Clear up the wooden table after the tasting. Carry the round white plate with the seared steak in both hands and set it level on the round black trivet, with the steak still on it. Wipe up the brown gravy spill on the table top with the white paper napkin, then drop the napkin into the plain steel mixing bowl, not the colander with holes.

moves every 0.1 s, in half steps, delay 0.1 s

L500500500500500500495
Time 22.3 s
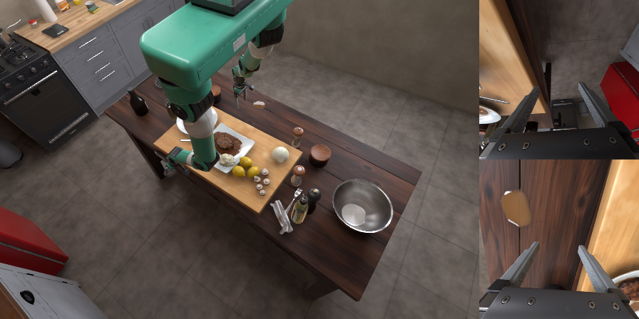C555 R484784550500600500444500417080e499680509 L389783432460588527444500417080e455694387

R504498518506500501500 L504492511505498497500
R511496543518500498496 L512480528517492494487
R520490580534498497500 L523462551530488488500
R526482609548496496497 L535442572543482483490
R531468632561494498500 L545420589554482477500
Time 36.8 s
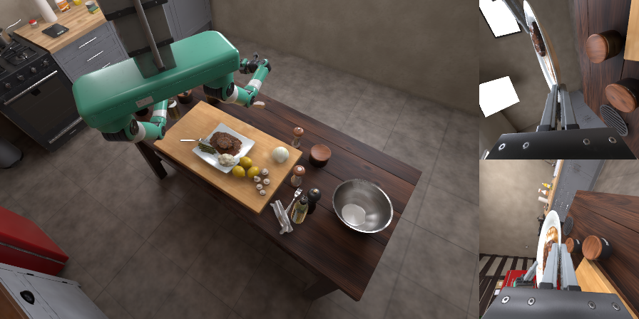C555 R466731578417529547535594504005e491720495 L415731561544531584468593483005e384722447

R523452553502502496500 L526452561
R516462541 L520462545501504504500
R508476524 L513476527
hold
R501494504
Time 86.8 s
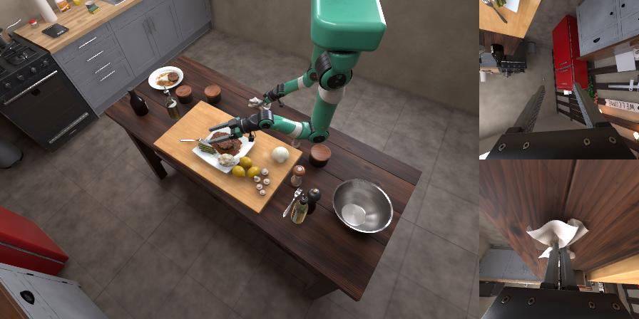C555 R512799562448578534444499417002e583707524 L453707423406534498502500400059e568707426

hold
hold
hold
R501502502
hold
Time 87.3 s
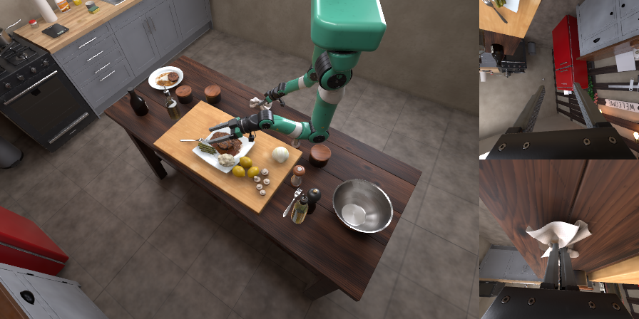C555 R514799563449579535444499417002e584707523 L453707424406534498502500400059e568707426

hold
hold
hold
R515502516500500498500
R526502529
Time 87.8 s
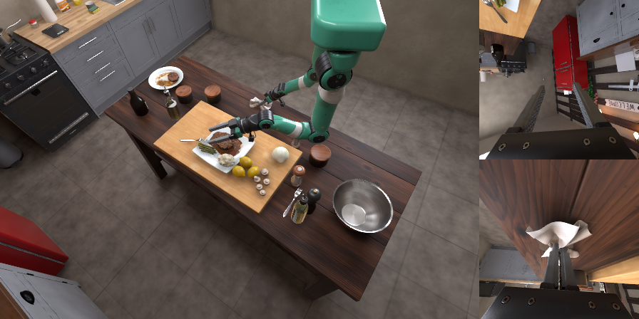C555 R514799563448578534444499417002e584707523 L453707423406534498502500400059e568707426

R531502534
R526502529
R509502506
R489502485
R474502465
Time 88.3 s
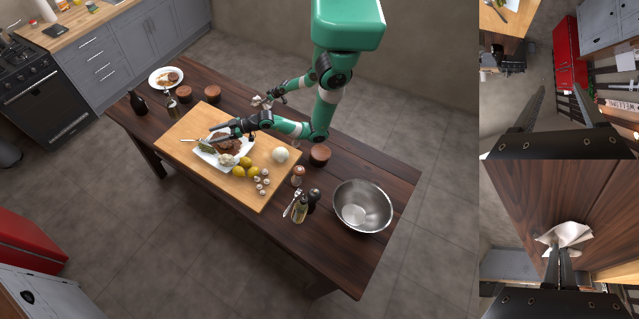C555 R517799567449579535444500417002e585707522 L453707424406534498502500400059e568707426

R464502456
R463502458
R470502470
R487502495
R503502521
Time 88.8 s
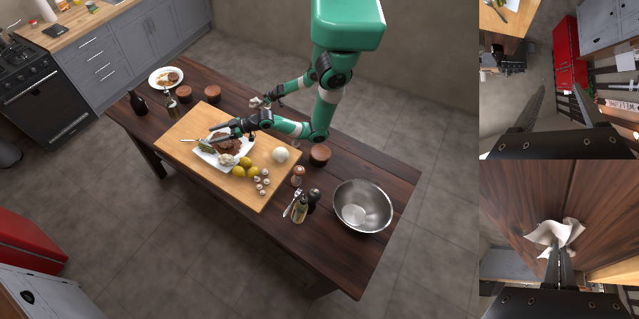C555 R512799561449579535444501417002e584707524 L453707424406534498502500400059e568707426

R517500541
R524500553
R524500551
R517500541
R498500516
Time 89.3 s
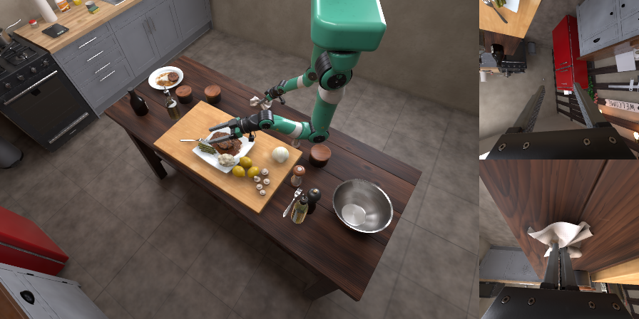C555 R515799568449579534444499417002e583707523 L453707423406534498502500400059e568707426

R480502489
R466502469
R461502459
R463500460500500502500
R468500469
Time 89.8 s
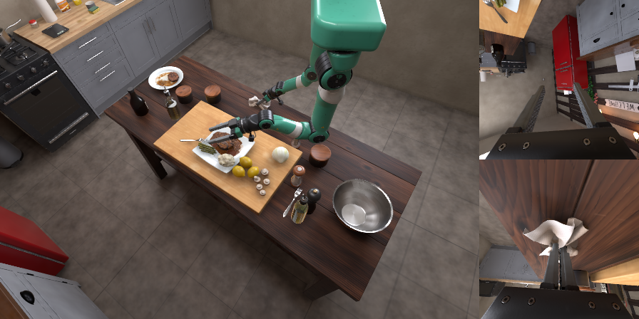C555 R511799565449579535444501417002e581707525 L453707424406534498502500400059e568707426

R485500494
R505502522
R518502542
R524500553
R524500551
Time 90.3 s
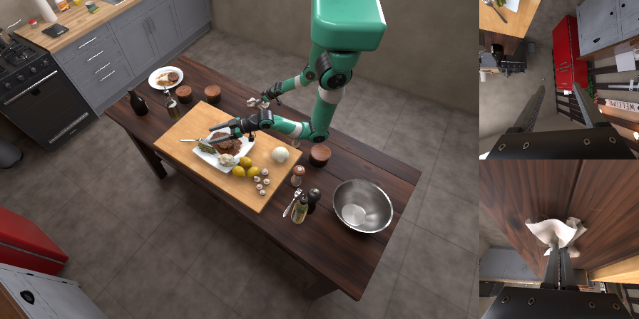C555 R509799566448578534444499417002e579707525 L453707423406534498502500400059e568707426

R518500544
R500500516
R482502489
R468502469
R463502460
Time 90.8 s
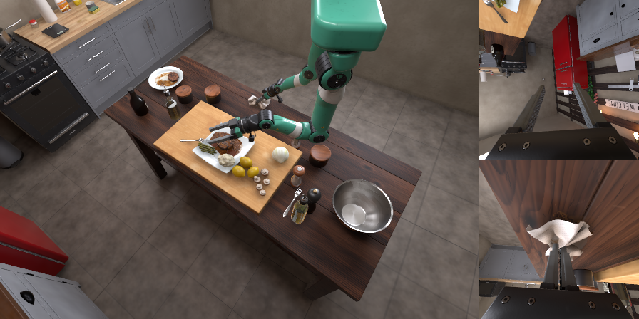C555 R510799571449578535444500417002e579707526 L453707424406534498502500400059e568707426

R463502460
R469500468500500502500
R485500494
R503502519
R518500542
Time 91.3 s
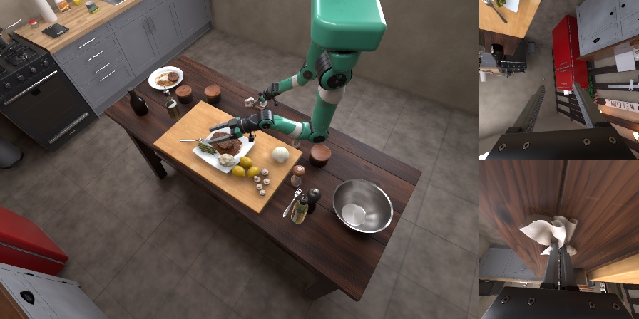C555 R505799565448578535444500417002e576707527 L453707423406534498502500400059e568707426

R526500552
R526500552
R518500542
R500500516
R482502489
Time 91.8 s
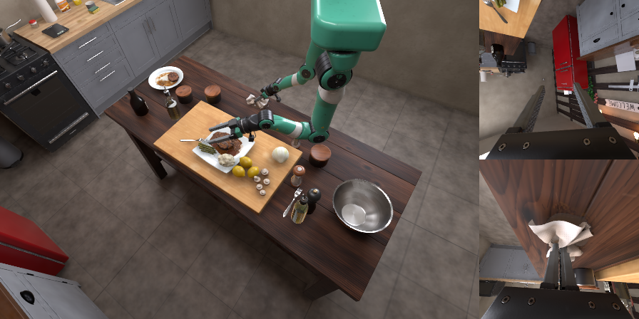C555 R508799574448578535444499417002e576707528 L453707424406534498502500400059e568707426

R468500469
R461500459
R463500460
R468500469
R485500494500500502500
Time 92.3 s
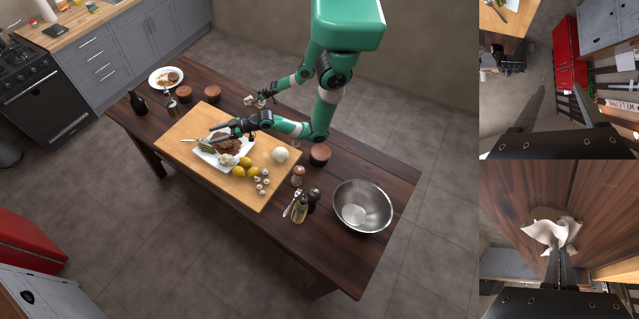C555 R503799568449578535444500417002e573706529 L453707424406534498502500400059e568707426

R503500521
R518500542
R526500552
R530498555
R530492553
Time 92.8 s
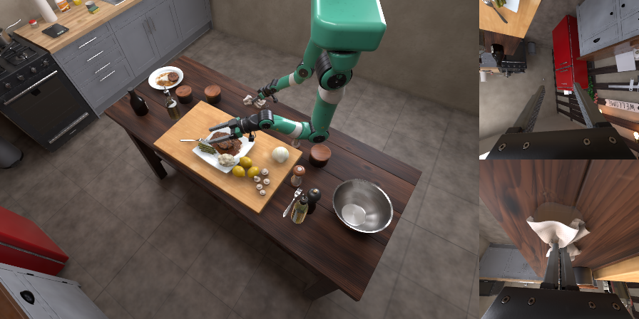C555 R504799573448578535444499417002e572706530 L453707424406534498502500400059e568707426

R524470543501500496500
R521448530499500496500
R531436524497500495500
R545438526
R550452525499500498500
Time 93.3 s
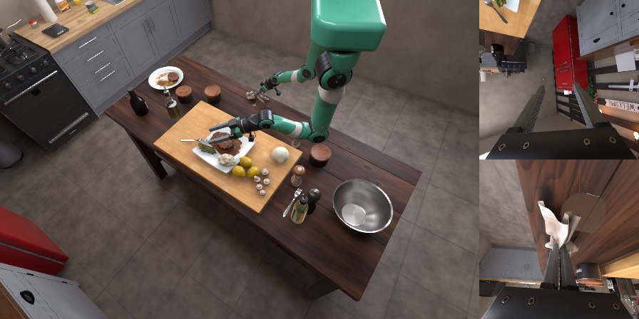C555 R509791581450579534444500417002e577707528 L453707424406534498502500400059e568707426

R544466523
R529480515
hold
hold
R502500500
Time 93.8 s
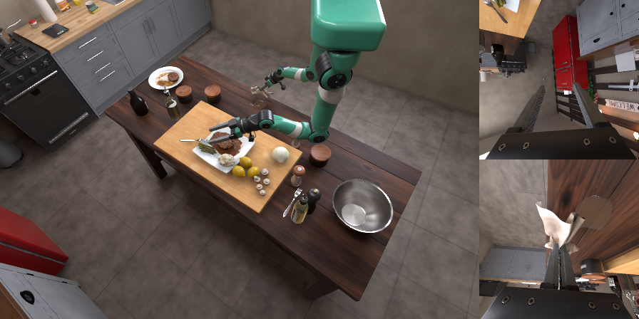C555 R516786584450580534444500417002e582707523 L453707424406534498502500400059e568707426

hold
hold
hold
hold
R481506485
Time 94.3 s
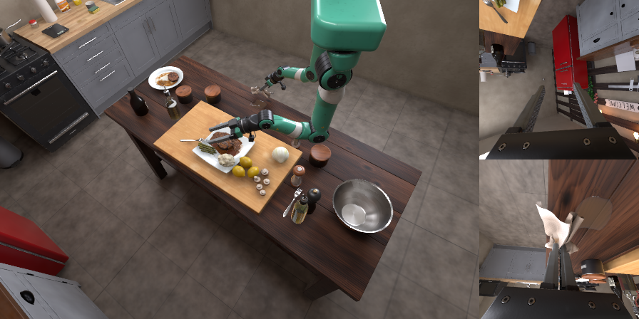C555 R516786584450580534444500417002e582707523 L453707424406534498502500400059e568707426

R460512469
R437520454
R427528445
R434538451
R449548458
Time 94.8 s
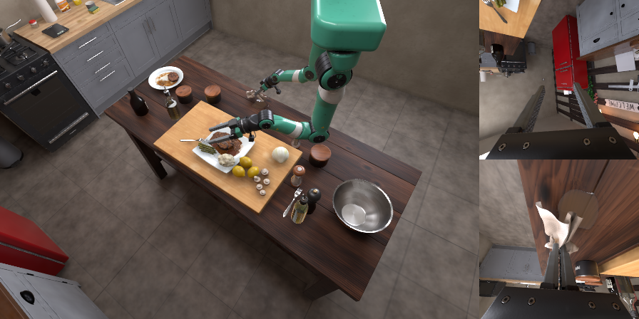C555 R507789577451580534443500418002e580707525 L453707424406534498502500400059e568707426

R466550469501500502500
R476548473
R477536468501500502500
R476524463501500504500
R489512477501500504500
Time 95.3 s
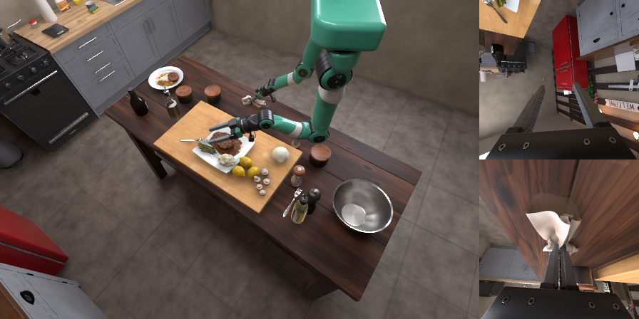C555 R500798571450579535443501418002e571706530 L453707424406534498502500400059e568707426

R506506500
R523502522
R534502535
R543502544
R543502544
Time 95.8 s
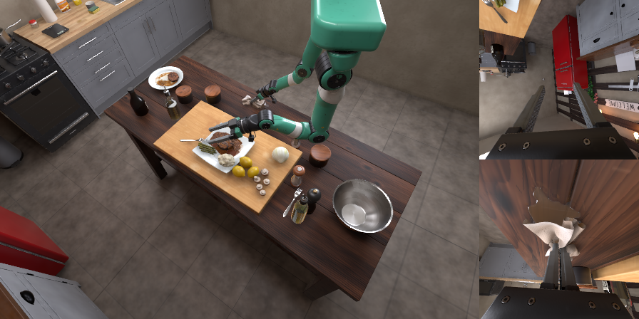C555 R502799572448578535444500417002e570706530 L453707424406534498502500400059e568707426

R531502526
R516502504
R497504479500500498500
R485504459
R478504447
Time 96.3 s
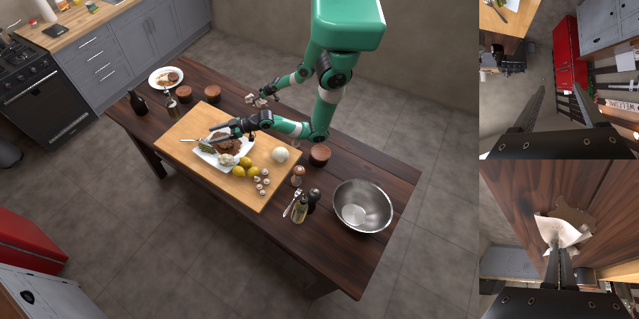C555 R506799575448578536444500417002e573706530 L453707424406534498502500400059e568707426

R477502445
hold
R497502481
R515502508
R529502526
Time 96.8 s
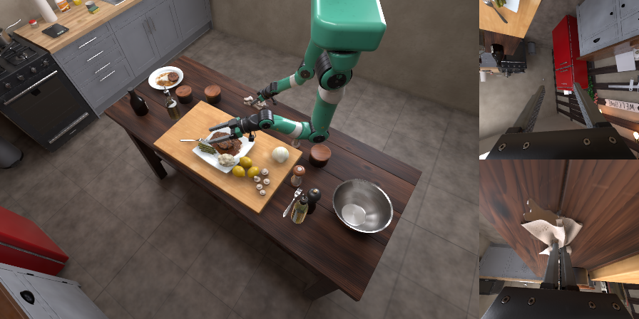C555 R503799567448578536444501417002e573706528 L453707424406534498502500400059e568707426

R538502538
R543504544
R535502533
R525502516
R508504492
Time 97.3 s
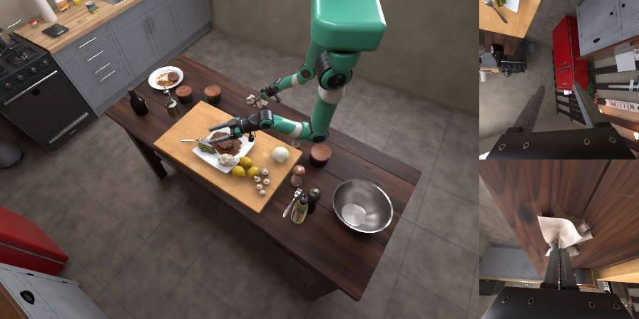C555 R508799573448578535444500417002e576707528 L453707424406534498502500400059e568707426

R493504469499500498500
R481504452
R477504445
R481502452
R490502467
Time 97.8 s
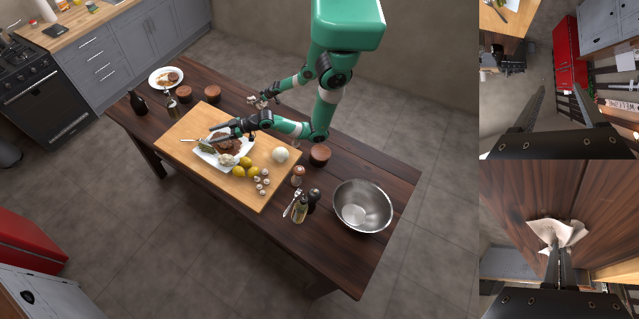C555 R507799567449578535444501417002e577707527 L453707424406534498502500400059e568707426

R506502493
R520502517
R535504533
R541502543500502498500
R541502541
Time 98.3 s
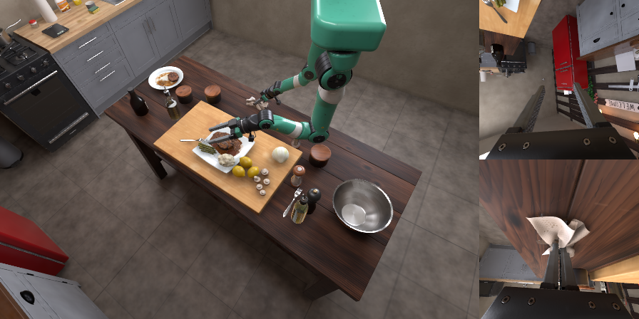C555 R508799568448578534444499417002e578707526 L453707423406534498502500400059e568707426

R534504531
R517504506
R499504479499500498500
R486504457
R479504445
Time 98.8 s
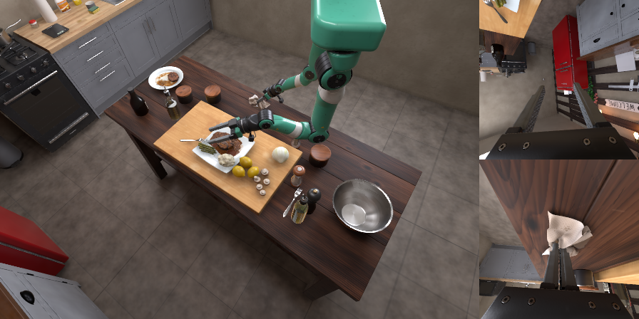C555 R512799570449578535444500417002e580707526 L453707424406534498502500400059e568707426

R475502444
R479502452
R497502479
R517504508
R532504531
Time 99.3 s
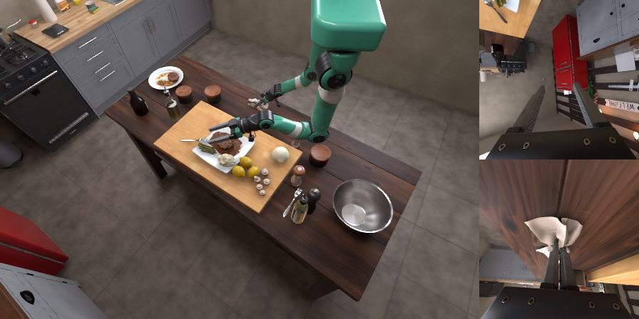C555 R509799562449579535444500417002e580707525 L453707424406534498502500400059e568707426

R541504541
R546504547
R543502544501502496500
R526502519
R505504489
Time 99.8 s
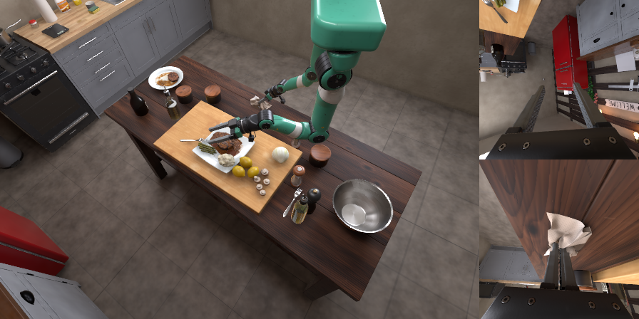C555 R515799569449579534444499417002e582707524 L453707424406534498502500400059e568707426

R488504464
R478504449
R473504442
R474502446
R489502468
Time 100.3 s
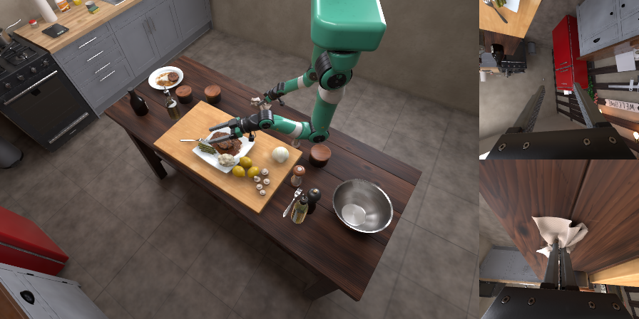C555 R513799563450579535443501418002e583707524 L453707424406534498502500400059e568707426

R507502496
R524504520496500499500
R537504534497500497500
R543504544
R543502544
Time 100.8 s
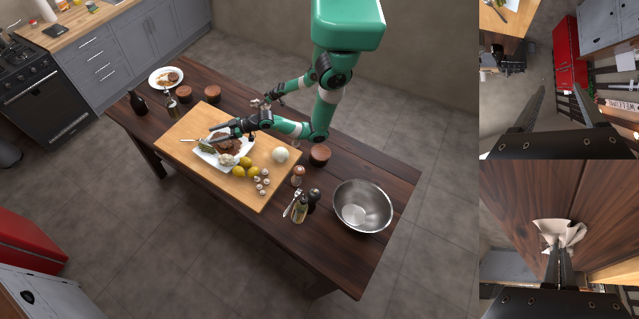C555 R515799563450580533444499417002e584707523 L453707423406534498502500400059e568707426

R531502526499500496500
R514502503
R496504476499500496500
R483504459
R476504447497500497500
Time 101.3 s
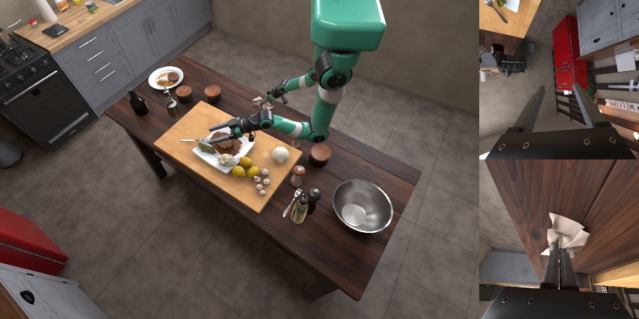C555 R518799566452581533444501417002e586707522 L453707424406534498502500400059e568707426

R474502446497500497500
R485502461497500497500
R499502481497500497500
R517502506497500497500
R529502526497500497500
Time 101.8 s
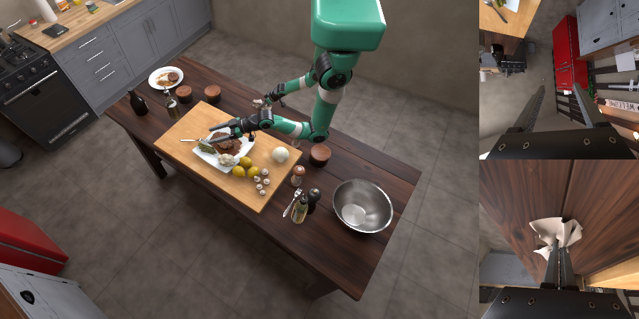C555 R515799559453582532444500417002e586707523 L453707424406534498502500400059e568707426

R540502539497500495500
R541502543
R534502531497502495500
R522502518
R513502507499502496500
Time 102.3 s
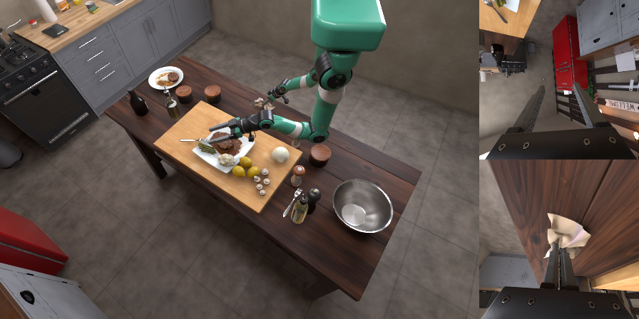C555 R522799565455584530444500417002e587707520 L453707424406534498502500400059e568707426

hold
hold
hold
hold
R494502484499500498500
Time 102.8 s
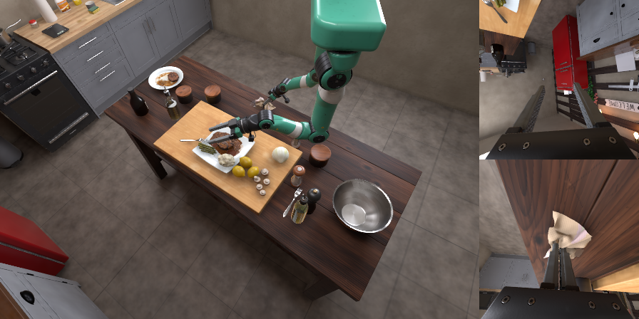C555 R523799565456584530443500418002e588707520 L453707424406534498502500400059e568707426

R486502466
R477502451
R474502446497500497500
R479502453
R489502468495498497500
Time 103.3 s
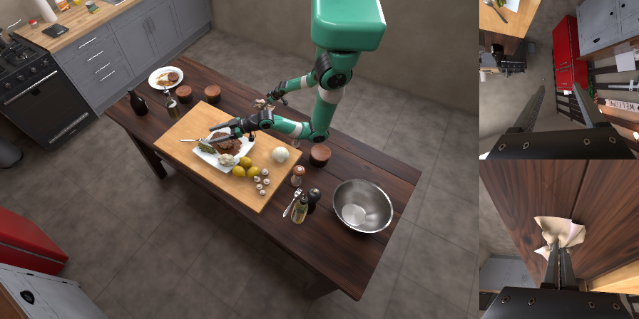C555 R520799559457585530443501418002e588707521 L453707424406534498502500400059e568707426

R506502493
R522502518497500497500
R535502533497500495500
R541502543
R538502538499500496500
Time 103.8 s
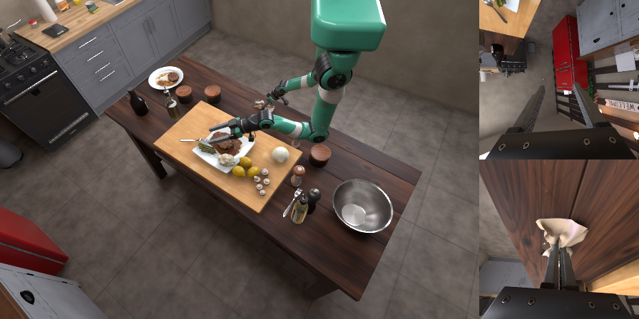C555 R522799559459587528444500417002e589707521 L453707423406534498502500400059e568707426

R531502526499502496500
R512502501499502496500
R496502476497500495500
R482502458497500495500
R474502448
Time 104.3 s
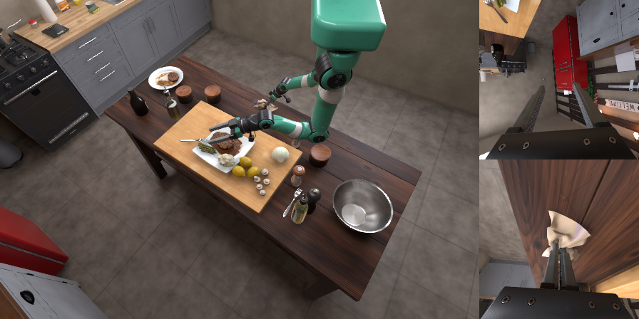C555 R525799561461588527444501417002e589706519 L453707424406534498502500400059e568707426

R474502448497500497500
R478502455497500497500
R494502484
R511502513
R524502535
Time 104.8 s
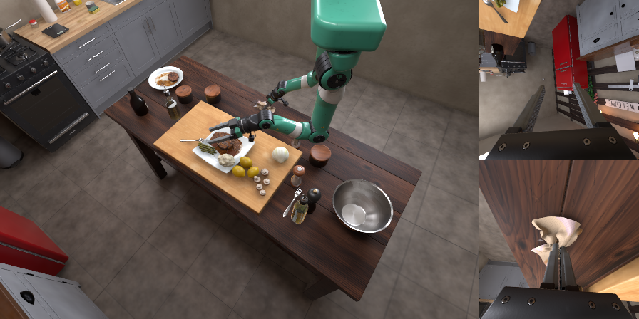C555 R521800554463589526444501417002e590707522 L453707424406534498502500400059e568707426

R532502547499500498500
R533502551
R529502548
R511502523
R489502493
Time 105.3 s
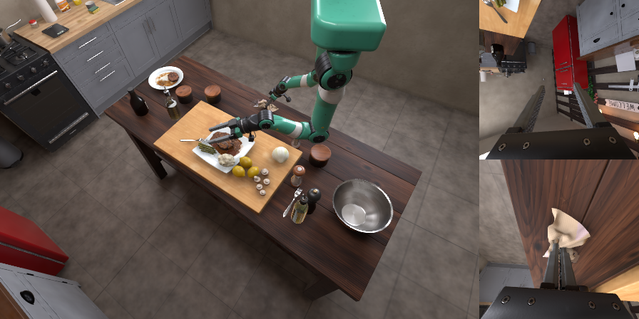C555 R527800562463590525444499417002e589706519 L453707424406534498502500400059e568707426

R470502470
R461502457
R458502453
R462502455
R476502480
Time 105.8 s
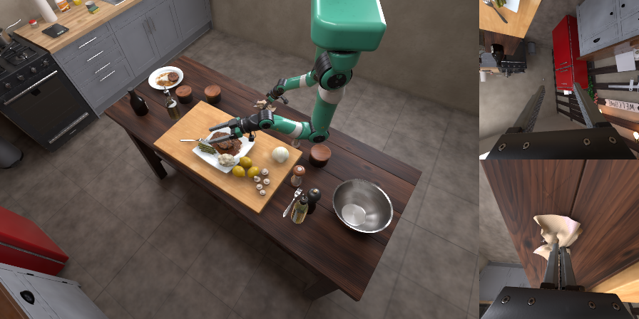C555 R521800557464590526444501417002e588707521 L453707424406534498502500400059e568707426

R496502509
R512502534498500500500
R521502548
R528502554
R528502552
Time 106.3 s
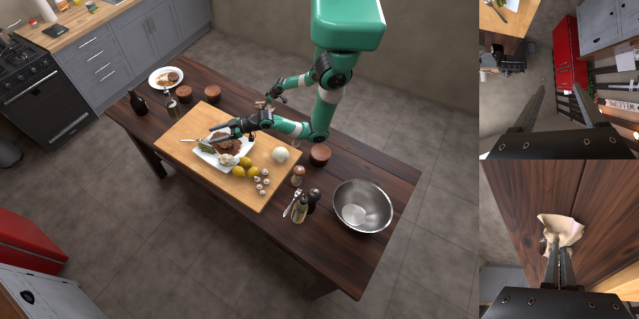C555 R521800560464590524444500417002e587707522 L453707423406534498502500400059e568707426

R515502532
R496502507
R478502482500500498500
R467502467
R460502455
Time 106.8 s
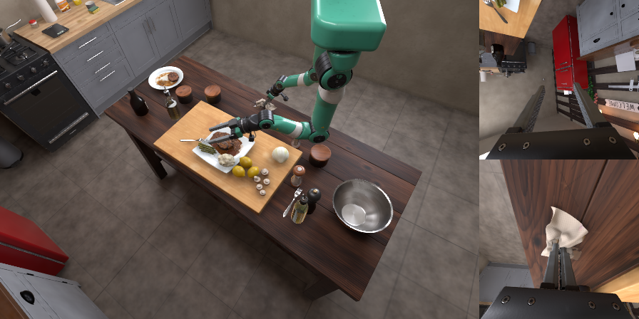C555 R522800563464590525444501417002e585707522 L453707424406534498502500400059e568707426

R460502455
R472502472
R487502495
R503502519
R516502537
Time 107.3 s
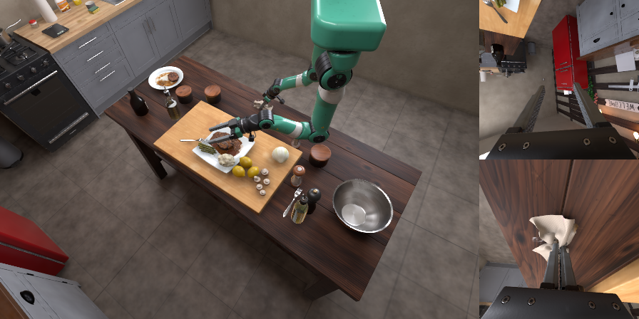C555 R517800558464590525444501417002e583707524 L453707424406534498502500400059e568707426

R522502551
R526502552
R517502539
R505502522
R488502497
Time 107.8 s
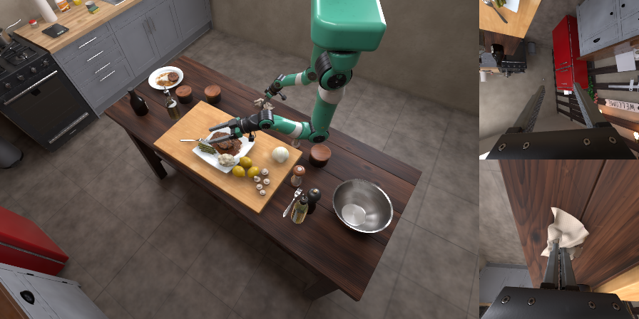C555 R520800566464590524444500417002e583707524 L453707424406534498502500400059e568707426

R475502477
R462502462
R460502455498500500500
R466502465
R476502480
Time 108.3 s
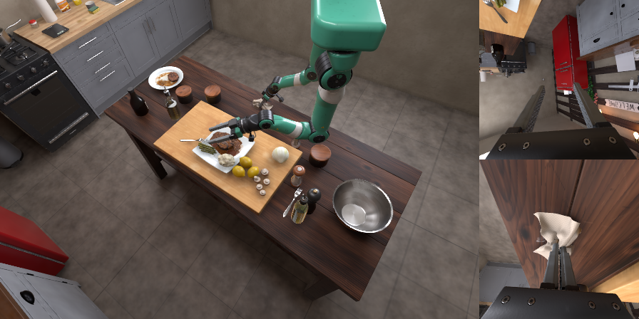C555 R515800561465590525444501417002e581707525 L453707424406534498502500400059e568707426

R495502505
R510502527
R520502544
R526502554
R523502547
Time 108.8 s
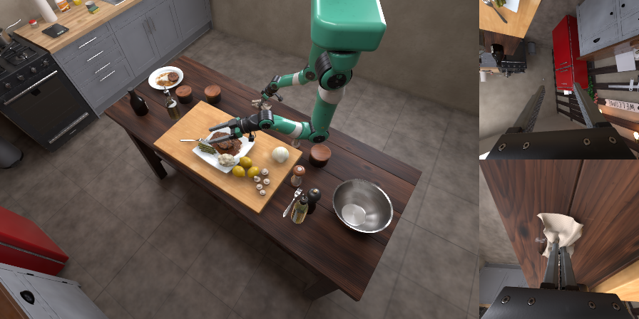C555 R515800564464590524444500417002e579707525 L453707423406534498502500400059e568707426

R514502534
R498502510
R479502485
R467502467
R459502457
